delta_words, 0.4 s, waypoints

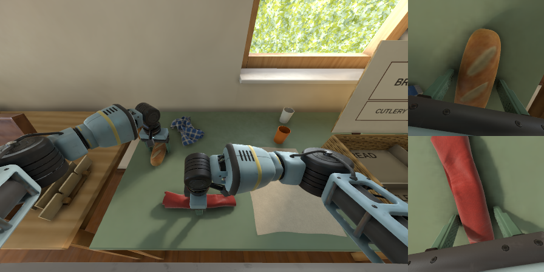R -16 519 185, 0 100 0, 0 0 -100, 66. L -216 512 425, -1 100 0, -100 -1 6, 82. Base. Head 0 45. Camera 531, 0 70 71, 100 0 0

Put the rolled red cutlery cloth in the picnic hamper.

R up 1 tipaway 0 L up 1 tipaway 0 close 6 B499500500 E500501
